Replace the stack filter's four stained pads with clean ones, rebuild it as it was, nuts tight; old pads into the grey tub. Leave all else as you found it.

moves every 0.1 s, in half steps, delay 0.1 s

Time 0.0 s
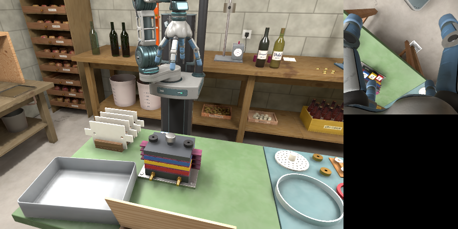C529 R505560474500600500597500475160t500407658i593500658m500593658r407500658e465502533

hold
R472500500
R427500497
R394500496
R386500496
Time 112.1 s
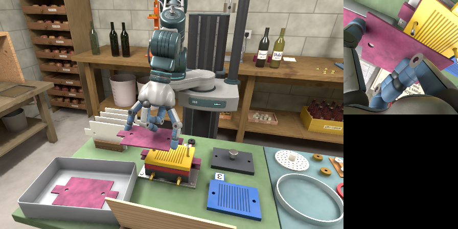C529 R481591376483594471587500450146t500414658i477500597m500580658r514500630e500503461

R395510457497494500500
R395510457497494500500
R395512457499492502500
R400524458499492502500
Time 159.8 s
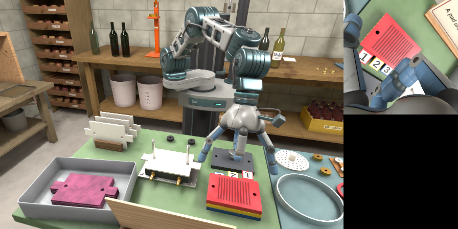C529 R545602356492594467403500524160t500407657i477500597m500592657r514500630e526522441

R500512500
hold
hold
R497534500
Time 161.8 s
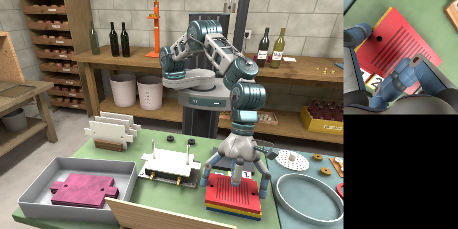C529 R544620355492594467403500525139t500424657i477500597m500582657r514500630e527529438

Rt500504500m500494500
Rt500505500m500491501
Rt500506500m500490501
Rt500507500
R500494500t500507501
R500478500
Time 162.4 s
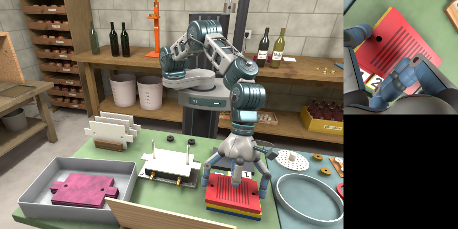C529 R544620355492594467403500525138t500425657i477500597m500582656r514500630e526529438

R500454500
R500422500
R499398502
R488390508
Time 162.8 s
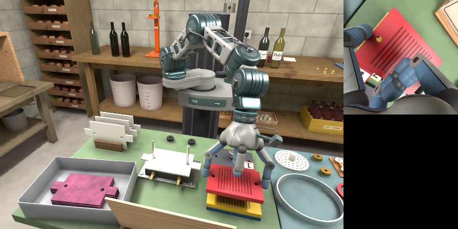C529 R544605356492594467403500525138t500425657i477500597m500582656r514500630e525522441

R472398518
R442430535
R418462552
R406486560e440472569
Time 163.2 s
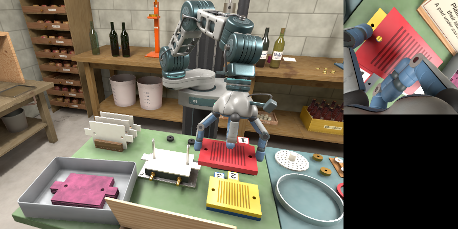C529 R533589363492594466403500525138t500425657i477500597m500582656r514500630e517513451

R405496561e444480570
R405500561
R406498563502498501500
R408500561
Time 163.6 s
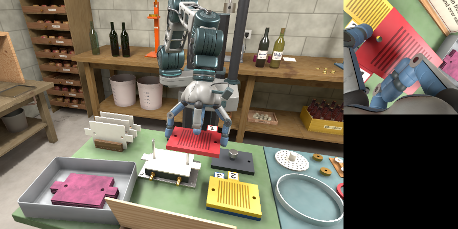C529 R513589376492594466403500524138t500425657i477500597m500582656r514500630e506508466

R411506556
R440520538501500498500
R471532520
R492524506
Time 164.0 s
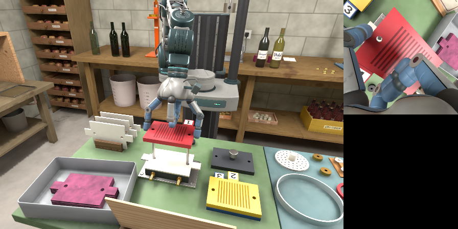C529 R499593385492594466403501524138t500425657i477500597m500582656r514500630e500506474

R499508502
hold
hold
hold
hold
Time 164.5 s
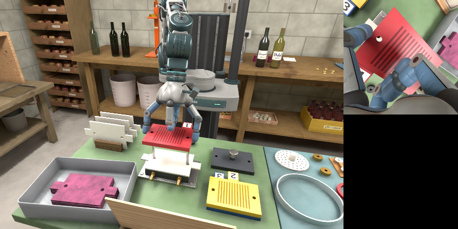C529 R499594385492594467403500524138t500425657i477500597m500582656r514500630e500506473

R503502497
R504506495
R503512497
R503514500
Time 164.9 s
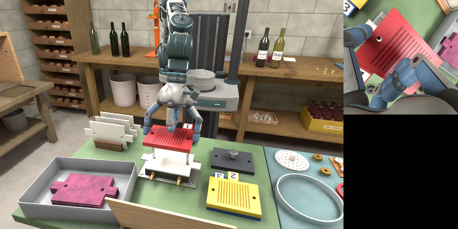C529 R500595384492594467403500524138t500425657i477500597m500582656r514500630e500507472

R502516501
R500514500
R500508500
hold
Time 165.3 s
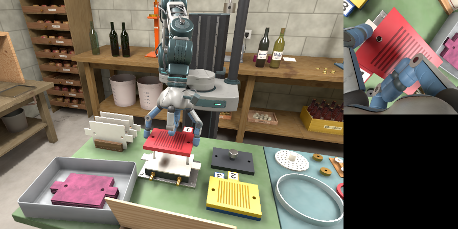C529 R500598384492594467403500524138t500425657i477500597m500582656r514500630e500507471

hold
R500508500
R500520500
R502540501
R502556501
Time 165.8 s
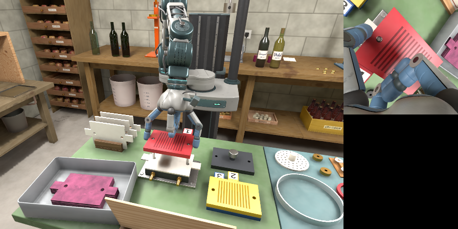C529 R500601384492594467403500524138t500425657i477500597m500582656r514500630e500509470

R500562500e503524481
R500556500e503526481
R500538500
R500520500
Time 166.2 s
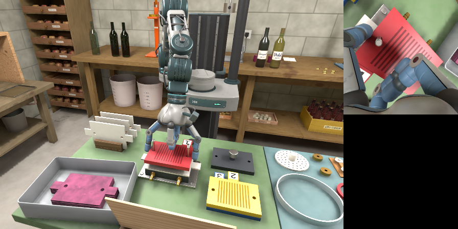C529 R500614384492594467403500524138t500425657i477500597m500582656r514500630e501513466

R499508502
hold
hold
hold
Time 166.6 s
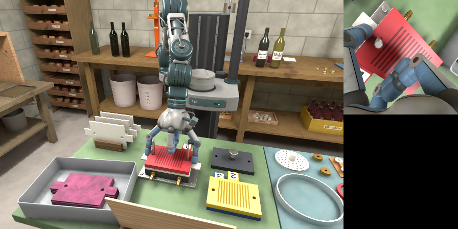C529 R500616384492594467403500524138t500425657i477500597m500582656r514500630e501514465

Rt500496503m500497503
Rt500502505m500494504
Rt500506505
Rt500502504m500495504
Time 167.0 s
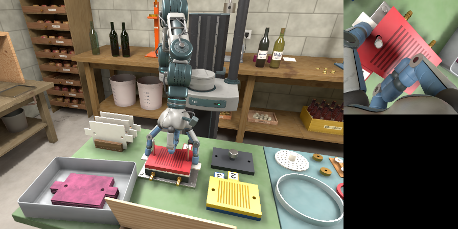C529 R500615384492594467403501524139t500423661i477500597m500582659r514500630e501514466

R500502500t500495501m500498502
Rt500485497m500502501
hold
Rt500476489m500514494
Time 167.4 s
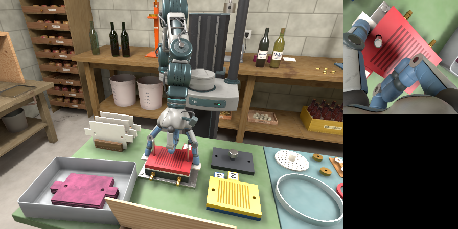C529 R500616384492594467403500524153t500411660i477500597m500583660r514500630e501514465

Rt500488494
Rt500497498m500511495
R500500500t500506503m500502500
Rt500506503m500498502
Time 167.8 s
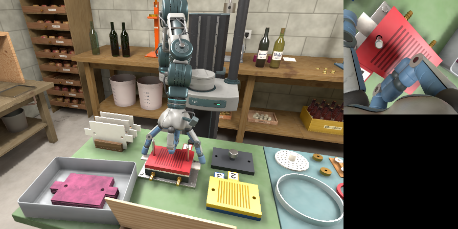C529 R500616384492594467403500524160t500402655i477500597m500595655r514500630e501514465

R500494500t500504502m500496503
R500468500
R500438500
R497410503500496503500
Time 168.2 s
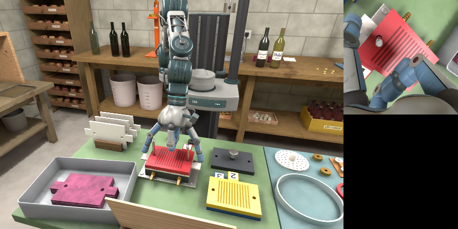C529 R500611384492594467403500524160t500406657i477500597m500592658r514500630e501513466

R492398506501488506500
R476410522496460517500
R458430538493430530500
R448448547494416539500
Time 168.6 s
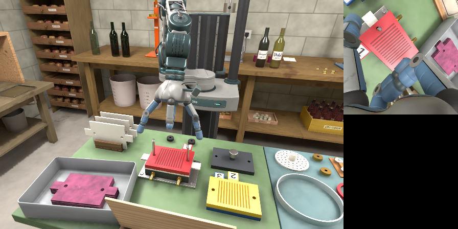C529 R495590389491592461401488495160t500406657i477500597m500592658r514500630e498503481

R446460546494414545500
R446468546494414547500
R445474551495416550500
R444480552495418553500
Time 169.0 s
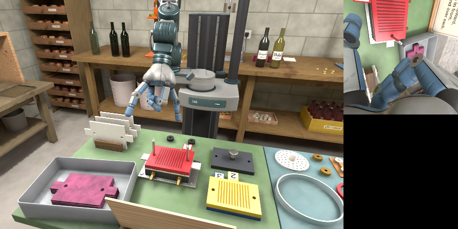C529 R483582399488586450432456441160t500406657i477500597m500592658r514500630e496499498

R445486551496418554500
R442494551497420557500
R441502552497422560500
R440510554496426564500
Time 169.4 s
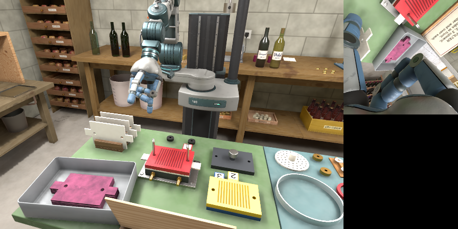C529 R472581408486580441490440421160t500406657i477500597m500592658r514500630e495497509

R438516555496428567500
R438526555498428568500
R437534557499430570500e490510525
R434538557500434572500
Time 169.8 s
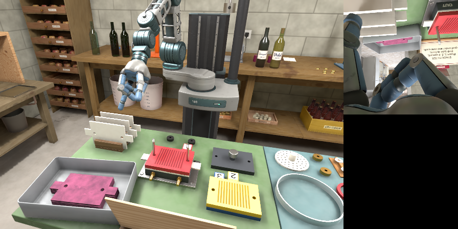C529 R459585420483570431559451436160t500406657i477500597m500592658r514500630e495497518

R437538557498438574500
R445536551499448567500
R454530540499460554500
R475516524500476531500
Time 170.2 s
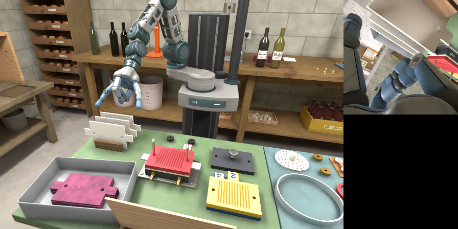C529 R446593432481560422596495472160t500406657i477500597m500592658r514500630e487501520

R491506508
R500500500500498503500
R501500498
hold
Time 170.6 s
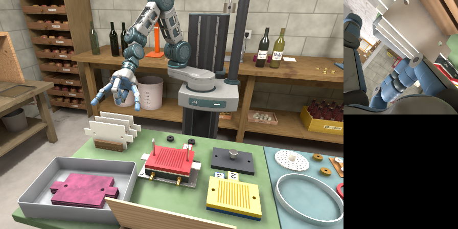C529 R445594433481559421597500476160t500406657i477500597m500592658r514500630e486502521

hold
hold
R501500498
hold
R501500498
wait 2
R499536502
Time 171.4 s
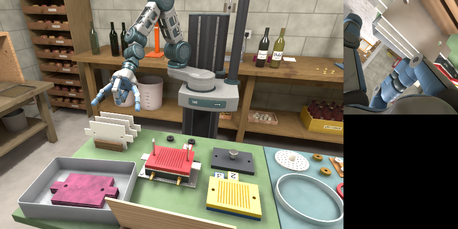C529 R445594433481559421597500476160t500406657i477500597m500592658r514500630e486502520

R496568502e459534471
R497574500
R500556503
R499532502
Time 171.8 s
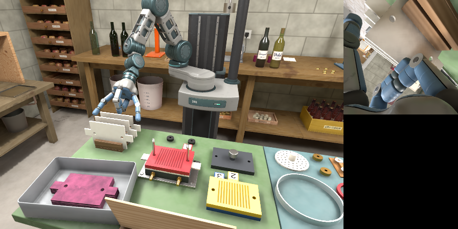C529 R444607433481559421597500477160t500406657i477500597m500592658r514500630e477509514

hold
R502500501
hold
Rt500504499m500500498
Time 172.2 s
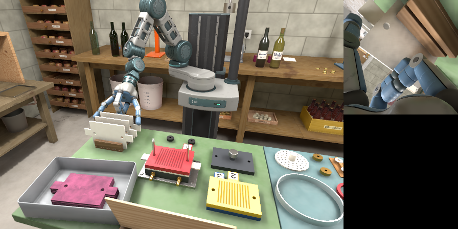C529 R444608433481559421597500476160t500406657i477500597m500592658r514500630e477510514

hold
Rt500506500m500499499
Rt500511500m500495500
Rt500512501m500493501
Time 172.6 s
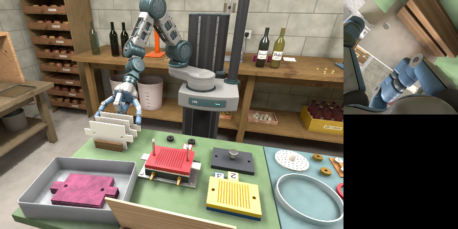C529 R444608433481559421597500476157t500414657i477500597m500590657r514500630e477510514

Rt500509500m500493501
Rm500493501
Rm500493500
Rm500494500
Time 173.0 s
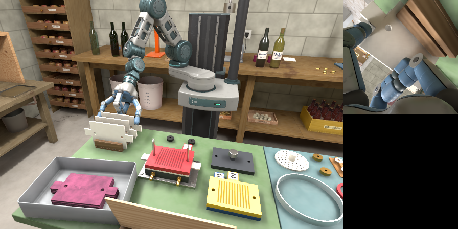C529 R444608433481559421597500476140t500423657i477500597m500582657r514500630e477510514

Rm500493500
Rt500503501m500491501
Rt500504501m500489501
Rt500506502m500487501
R500498500t500508502m500486502
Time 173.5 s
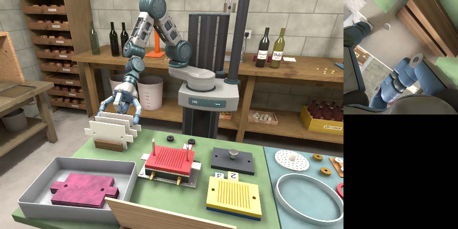C529 R444608433481559421597500476138t500421657i477500597m500578657r514500630e477510514

R500486500t500511502m500485502
R500470500
R500442500
R501418498500502497500
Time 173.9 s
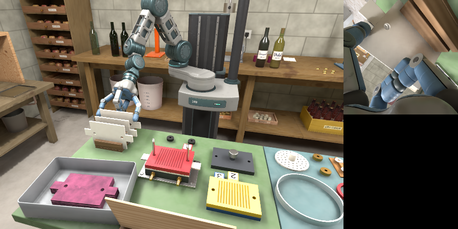C529 R444602433481559421597500476137t500422658i477500597m500578657r514500630e481506517

R509410492497510487500
R521414484496520473500
R536436473496536452500
R549458463492550434500
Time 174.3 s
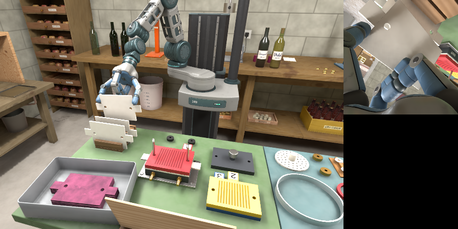C529 R449584430481561423590480462137t500422658i477500597m500578657r514500630e493498524

R554474457490556427500t500502500m500498501
R554478457490558427500t500503499m500497501
R556480458491560430500t500505499m500495502
R559484458492560431500t500506499m500491502
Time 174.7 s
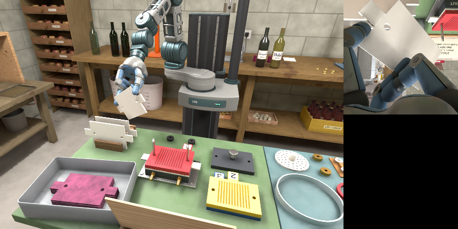C529 R460579421482565426545439435139t500422657i477500597m500580657r514500630e497497523

R559488458492562431500t500507500m500488502
R557492456491564430500t500508502m500485502
R558496455492564431500e503506471
R558500455492564434500
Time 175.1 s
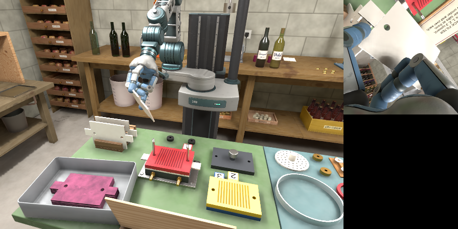C529 R473578412483570430477428434138t500423657i477500597m500579657r514500630e497497518

R559504458492566434500
R560508453492566434500
R561514455493568437500
R560518456493570437500
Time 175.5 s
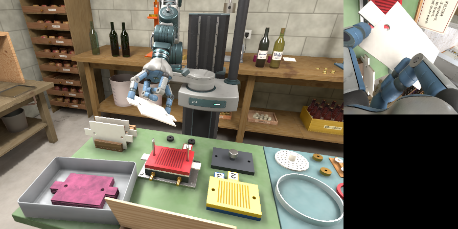C529 R485580402484574435421451464138t500423657i477500597m500579657r514500630e498498508

R561522455493570437500
R560528456495568441500
R552544463495560449500
R540556471495548462500e520522444
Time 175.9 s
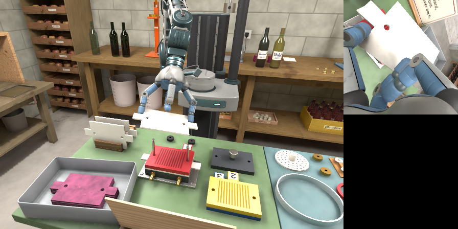C529 R498586393485578439401490511138t500423657i477500597m500579657r514500630e501501495

R521554484497528479500e518522460
R508542496499510492500e509516476
R500524500
hold
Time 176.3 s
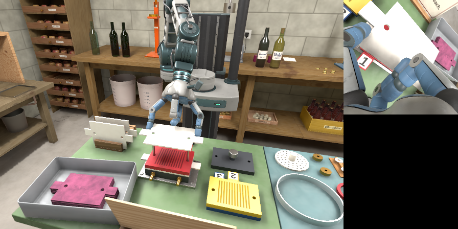C529 R501596391485579440403500524137t500423657i477500597m500579657r514500630e503504489

hold
hold
hold
R500506500
R501512498
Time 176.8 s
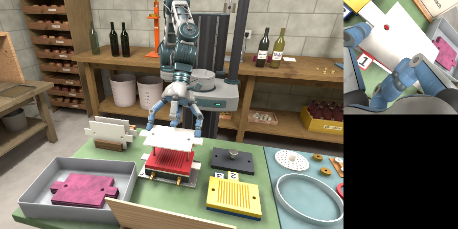C529 R501596391486579440403500523137t500423657i477500597m500579657r514500630e503504489

R501516498
R500518500
R500520500
R500520500
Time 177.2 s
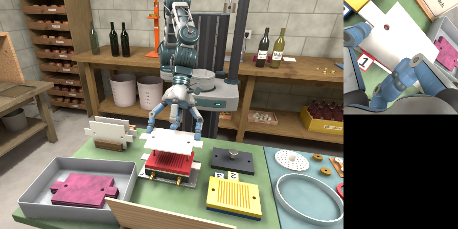C529 R501599391486579440403500523137t500423657i477500597m500579657r514500630e504505486

R500512500
hold
hold
hold
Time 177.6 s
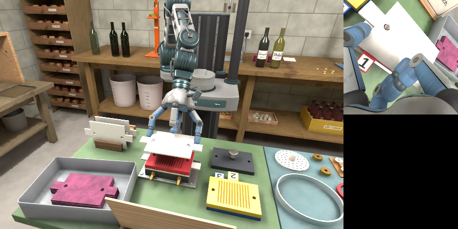C529 R501602391486579440403500523137t500423657i477500597m500579657r514500630e504506486

hold
R500506500
R500516500
R500536500
R500550500
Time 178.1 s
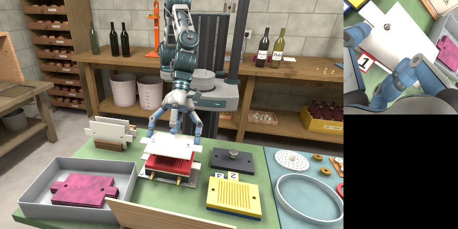C529 R501604391486579440403500523137t500423657i477500597m500579657r514500630e504507484

R500550500
R500538500
R500524500
R500514500
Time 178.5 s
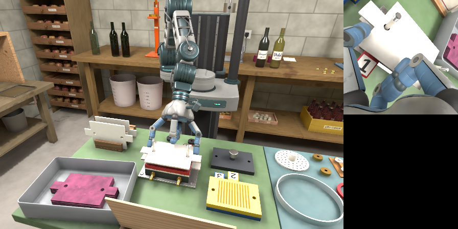C529 R501614391486579440403500523137t500423657i477500597m500579657r514500630e505511479

hold
Rt500501501m500497500
Rt500502501m500495500
Rt500503502m500493500
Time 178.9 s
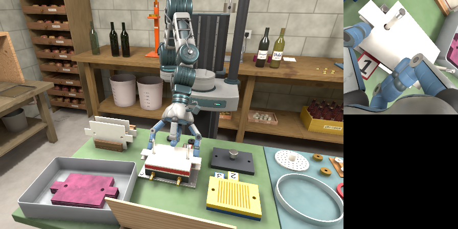C529 R501615391486579440403500523138t500422657i477500597m500579657r514500630e505511478

Rt500495502m500499502
Rt500504505m500494504
Rt500506505
Rt500503504m500494504
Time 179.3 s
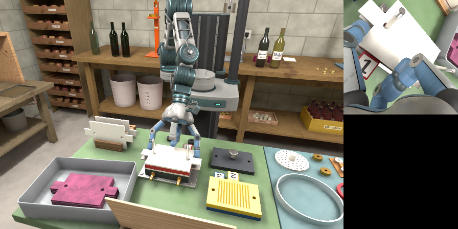C529 R501615391486579440403500523140t500419660i477500597m500578659r514500630e505511478

Rt500494500m500495503
Rt500483495m500499502
Rt500471486m500506499
Rt500482491m500514496
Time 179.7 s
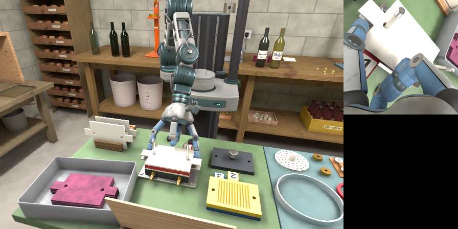C529 R501615391486579440403500523151t500408659i477500597m500579661r514500630e505511478

Rt500498498m500518493
R500500500t500510504m500510496
Rt500510505m500503499
Rm500498501
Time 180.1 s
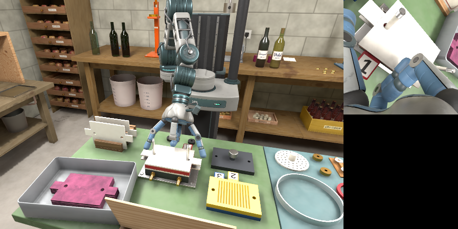C529 R501615391486579440403500523160t500402655i477500597m500594656r514500630e505511478

hold
R500496500
R500474500t500501500m500499501
R500448500
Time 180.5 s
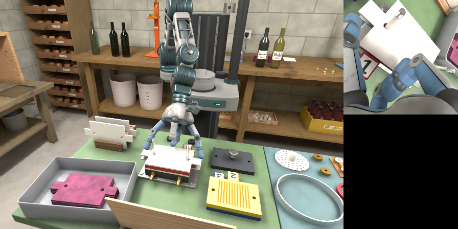C529 R501615391486579440403500523160t500406657i477500597m500592657r514500630e505511478

R501418498
R508402494501502498500
R534420471507502498500
R563452449513500497500e518508463
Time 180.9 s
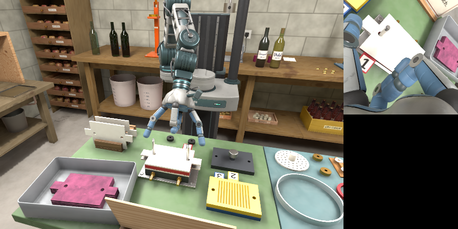C529 R502596390486579441403501524160t500407657i477500597m500592658r514500630e504504486

R583480431518500497500e530524429
R587494429518500497500
R589500428517500496500
R590502426517500496500
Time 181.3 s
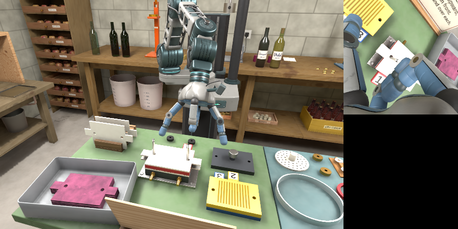C529 R517592378488586450403500524160t500407657i477500597m500592658r514500630e509508474

R589504428517500496500
R587512429517500496500
R577536439515500497500
R561562452510500498500
